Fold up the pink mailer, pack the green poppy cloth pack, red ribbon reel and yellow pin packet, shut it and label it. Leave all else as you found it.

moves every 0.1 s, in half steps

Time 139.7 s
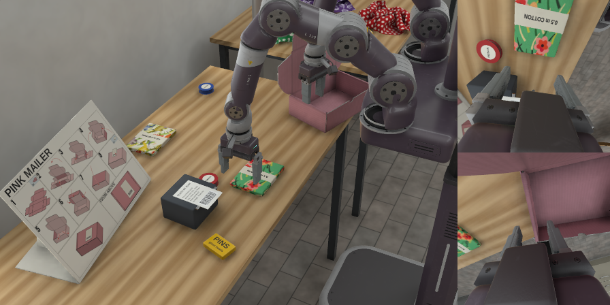C537 R557746642500600500574500568054e580622637 L497751552500600500586500449094e524629549

R501550502
R501558502500500500493
R502554501
R502544499501500502490
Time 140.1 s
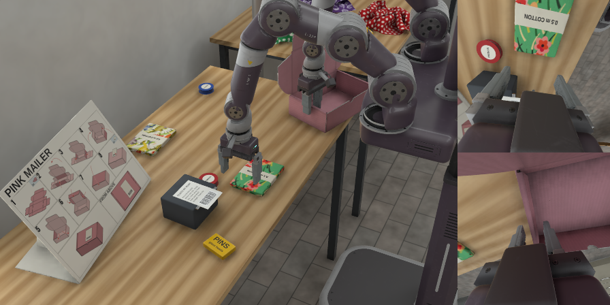C537 R556757642501600500574500568040e574632639 L497751552500600500586500449094e524629549

R502528499
R502514499
hold
hold
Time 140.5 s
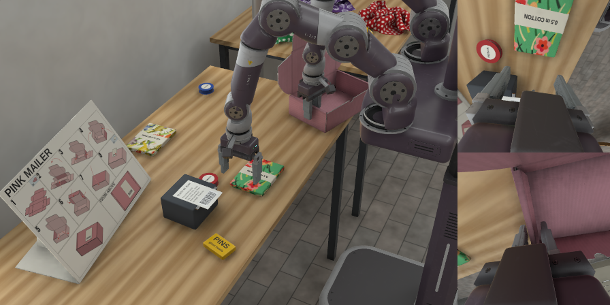C537 R557762642500600500574500568030e573636639 L497751552500600500586500449094e524629549

R502498501500500500486
hold
hold
R502498499500500500493
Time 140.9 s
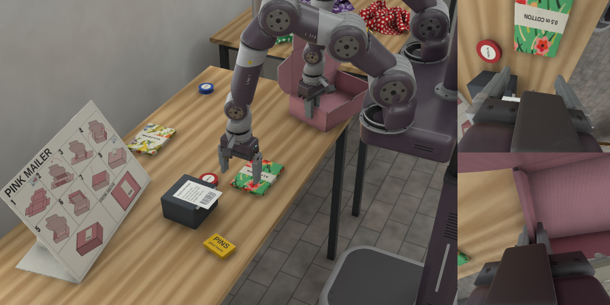C537 R557762642500600500574500568016e573636639 L497751552500600500586500449094e524629549

hold
hold
hold
R499498496
R494498491500498500500
